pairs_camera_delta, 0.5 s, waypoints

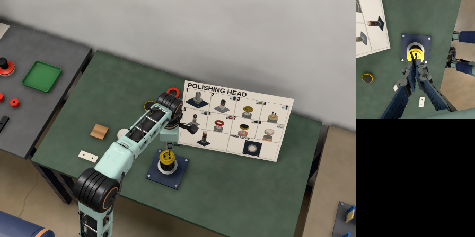R -29 96 1507, -1 48 88, -1 88 -48, 3. Base. Camera 1614, 0 -48 -88

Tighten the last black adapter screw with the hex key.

position x=+0 y=-2 z=+1 rotation rx=+0.0 ry=-12.2 rz=-22.4 grip=-3
